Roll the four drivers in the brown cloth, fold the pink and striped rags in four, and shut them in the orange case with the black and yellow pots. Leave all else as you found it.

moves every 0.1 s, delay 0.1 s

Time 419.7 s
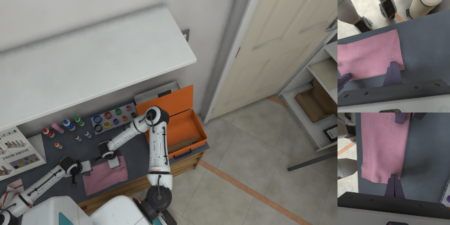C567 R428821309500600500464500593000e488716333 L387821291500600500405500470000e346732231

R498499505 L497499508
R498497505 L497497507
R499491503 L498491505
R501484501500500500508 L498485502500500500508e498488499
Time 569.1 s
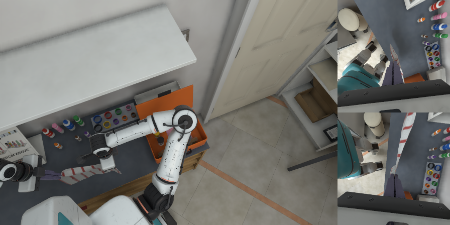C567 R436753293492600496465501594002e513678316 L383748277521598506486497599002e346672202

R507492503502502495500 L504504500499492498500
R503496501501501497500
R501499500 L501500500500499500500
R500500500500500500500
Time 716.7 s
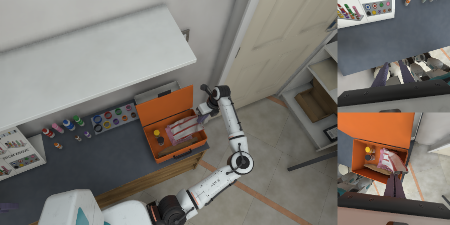C567 R541775353476597489585526547003e569716286 L325772245517598506594483531039e321720168

R511501502500492499500
R509501502501494499500
R506501502501496499500
R503500501
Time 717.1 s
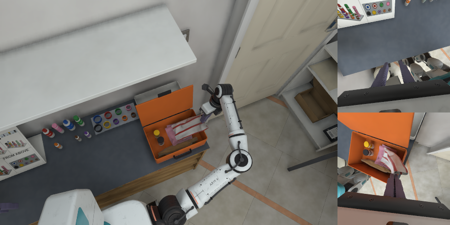C567 R545776353479597488580525555003e568715287 L325772245517598506594483531039e321720168

R501500500500499499500
R500500500
hold
hold
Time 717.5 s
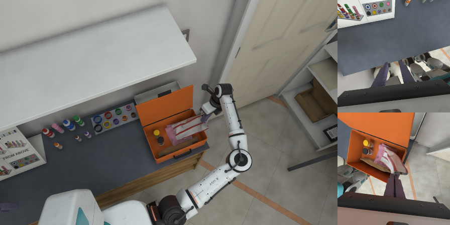C567 R546776354480597488579524556003e567714287 L325772245517598506594483531039e321720168

R500500500500500501500
hold
R499501500500500500500
R496503500501501499500
R493506500502502498500
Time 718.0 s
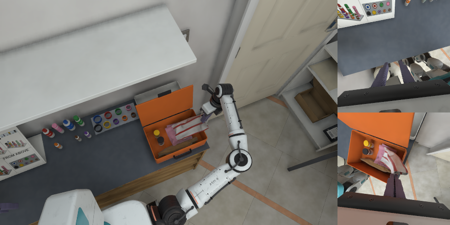C567 R546776354479597487579524556003e567715287 L325772245517598506594483531039e321720168

R491509500503503497500
R489510500503503497500
R488510500503503497500
R489510500503504497500
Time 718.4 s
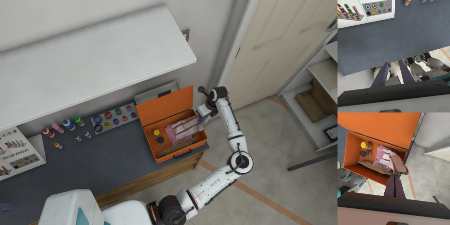C567 R542779354483598492582519554003e569716286 L325772245517598506594483531039e321720168

R489511500504504496500
R488511500504504495500
R488510500504504495500
R488510500504503495500
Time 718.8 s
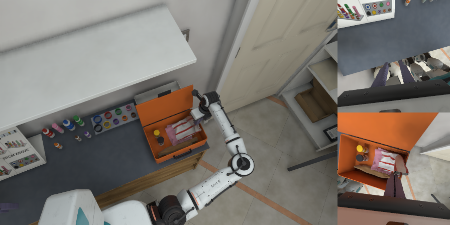C567 R537784353488599498586511550003e570718284 L325772245517598506594483531039e321720168

R489510500503503495500
R489510500503503495500
R489509499503503495500
R489510499503503494500
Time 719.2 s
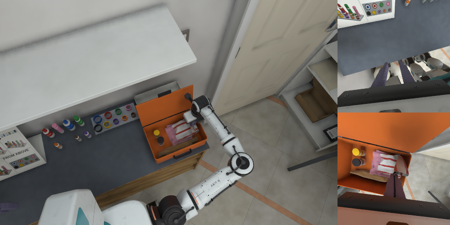C567 R532788353496600504589502546003e570718285 L325772245517598506594483531039e321720168

R489510499503503494500
R489510499503503494500
R490510498503502494500e495500508
R490510497503502494500e494501509
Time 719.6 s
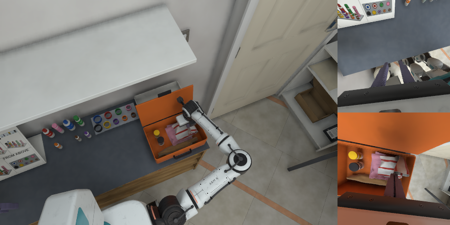C567 R527793353505600508591492541003e568717287 L325772245517598506594483531039e321720168

R490510497503502494500
R490510498503501494500
R490511498502501494500
R491510498502501495500
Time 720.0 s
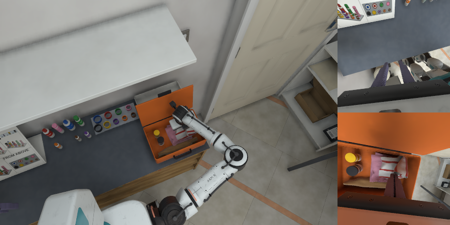C567 R522797352515598513590481538003e565716291 L325772245517598506594483531039e321720168

R493507498502500496500
R496504499501500497500
R498502499
hold
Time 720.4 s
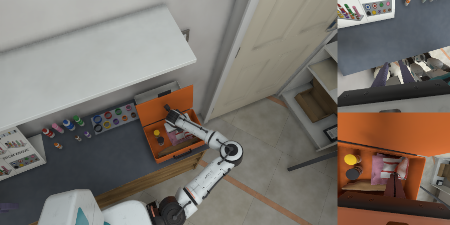C567 R519801351521597515589475537003e561716295 L325772245517598506594483531039e321720168

hold
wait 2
R499502500501500499500
R497504499501500497500
R495506498502500496500
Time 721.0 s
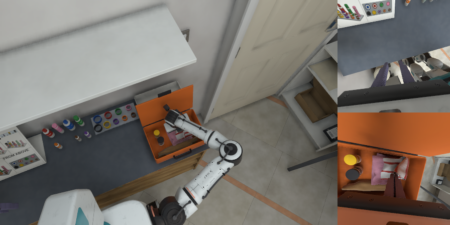C567 R519801351522596515589474537003e561716296 L325772245517598506594483531039e321720168

R493506498502501496500
R493507498502500495500
R494508498502500495500
R494508499502500495500
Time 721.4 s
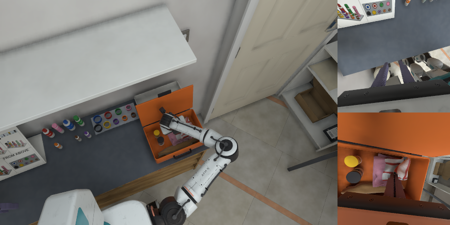C567 R516804350528594518587467536003e557715300 L325772245517598506594483531039e321720168

R494509499502500496500e489507510
R495509499502500496500e490508509
R495508498502501496500e491507508
R496506499501501496500
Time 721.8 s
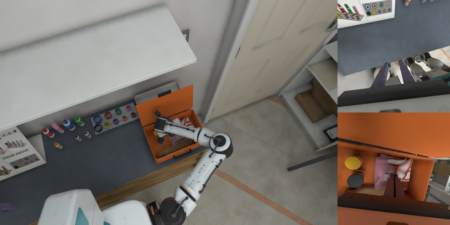C567 R514808349535592520585460535003e552717304 L325772245517598506594483531039e321720168

R497505499501500497500
hold
hold
hold
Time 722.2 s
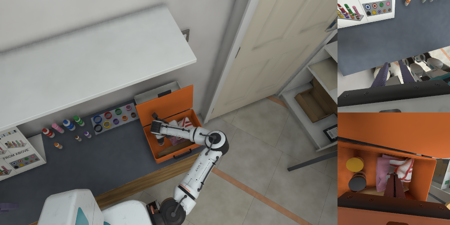C567 R513810349538590522583456533003e549718306 L325772245517598506594483531039e321720168

R500500501500500500515
hold
R500500500
hold
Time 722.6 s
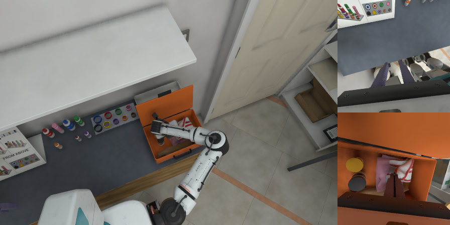C567 R513810349538590522584456533003e549718306 L325772245517598506594483531039e321720168

hold
hold
hold
R499498499
R497495499
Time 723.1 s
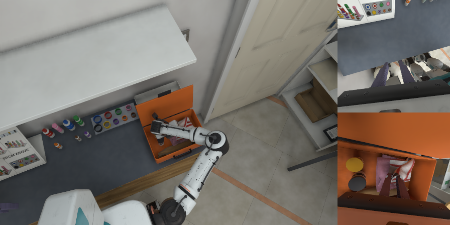C567 R513810349538590522583456533018e549718306 L325772245517598506594483531039e321720168

R495492498499500501503
R493489497499500502500
R494488497499500502500
R494487497499500503500
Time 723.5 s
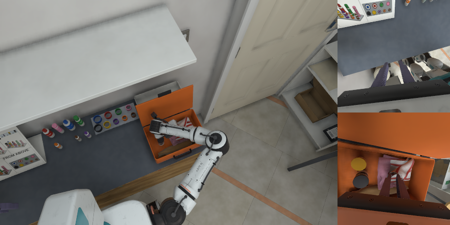C567 R511806348537590521584458534018e550717306 L325772245517598506594483531039e321720168

R494486497499500505500
R495486497499500505500
R496488498499500504500
R498492498500500503500
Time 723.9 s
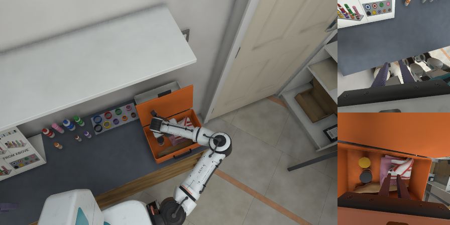C567 R508800346531593520586463534021e553716303 L325772245517598506594483531039e321720168

R499496499
R500498500
R500499500
hold
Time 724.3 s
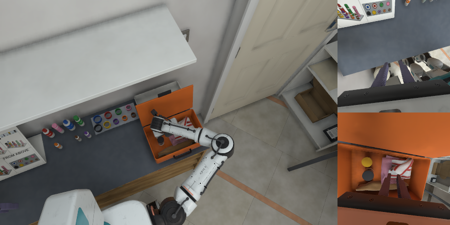C567 R508798346529594520587466535021e554716302 L325772245517598506594483531039e321720168

R500500500500500500497
R502501500499499501500
R505501500498499503500
R510502501497500506500
R513503501497500508492
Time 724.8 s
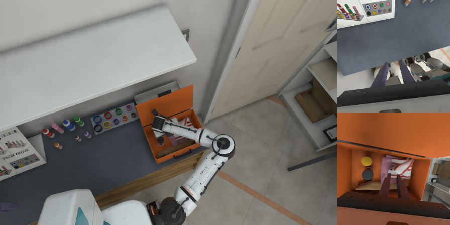C567 R509798346527594519588468536018e556716301 L325772245517598506594483531039e321720168

R515503500497500508500
R515503500496499508500
R515503500496499508500
R516503500496500508497
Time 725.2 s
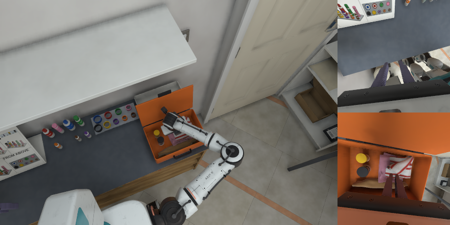C567 R515799346515598513591480538009e563718293 L325772245517598506594482531039e321720168

R515503500496500509500
R515503500496499508497
R513503500497499507500
R510502500498500505500
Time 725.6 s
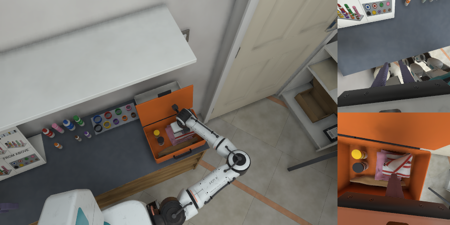C567 R522801346503600507592494539000e569720286 L325772245517598506594482531039e321720168

R505501500499500503500
hold
R500500500
hold
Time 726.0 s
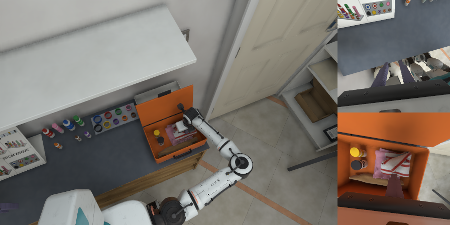C567 R524801347498600505592500540000e570721284 L325772245517598506594483531039e321720168

hold
R501502499
R503505497499500500500
R504509496
R504513495499500499500
R504515495
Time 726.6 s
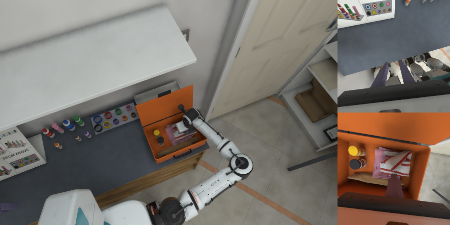C567 R525803346498600504592500540000e571721283 L325772245517598506594483531039e321720168

R503515497
R502515498499500500500
R500515499
R500513500
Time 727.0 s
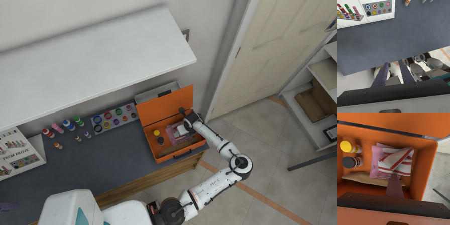C567 R527810344499600503592500540000e570722284 L325772245517598506594483531039e321720168

R500510500
R499506501
R497502504501500500500
R495500506
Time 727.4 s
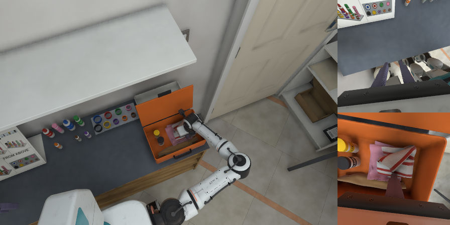C567 R526814344499600503592500540000e569722285 L325772245517598506594483531039e321720168

R493499508501500499500
R492499509501500499500
R492498509502500500500
R492498509502500500500
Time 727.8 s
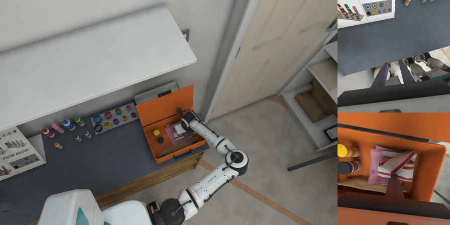C567 R524814347500600504592499540000e567722288 L325772245517598506594483531039e321720168

R492497509503500500500e495496507 Le500501500
R492497509503500500500
R492496508503500500500
R492496508503500500500
